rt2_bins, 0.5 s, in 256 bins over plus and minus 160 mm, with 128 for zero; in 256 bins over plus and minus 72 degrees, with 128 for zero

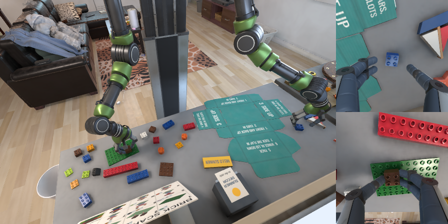R 332 -309 30, 2 -3 -100, 28 -96 3, 27, tips 0 -22 145, 12 22 146, -12 22 146. L 420 604 48, 0 0 -100, 40 92 0, 63, tips 0 41 145, 12 -39 146, -12 -39 146. Base. Camera 797 -149 735, -68 9 -73, 20 98 -6

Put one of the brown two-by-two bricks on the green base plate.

0 128 128 126 128 128 128 231 128 129 127 128 128 128 128 128 128 128 128 128 128 128 128 127 128 128 128 128 128 128 128 128 128 128 128 128
